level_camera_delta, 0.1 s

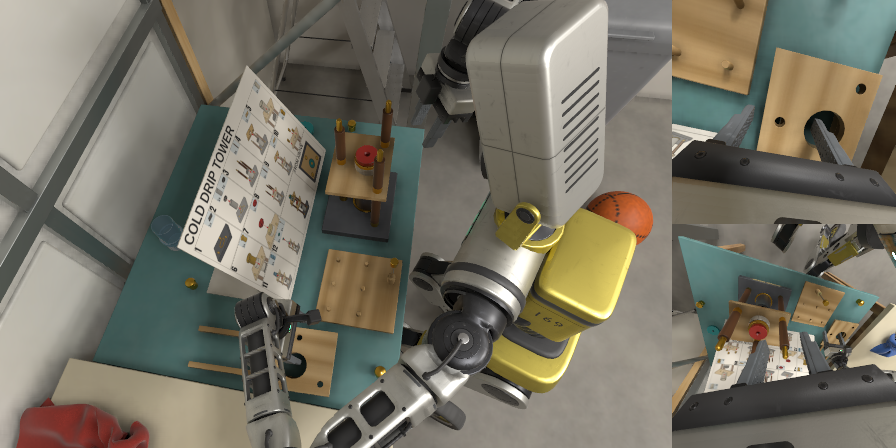R 131 601 492, -25 96 -8, 30 0 -95, 44. L -126 943 194, 26 97 -4, -15 0 -99, 80. Base. Camera 971, -4 89 45, 100 5 0

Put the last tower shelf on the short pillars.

R500500500 L500500500500499500460 B500500500
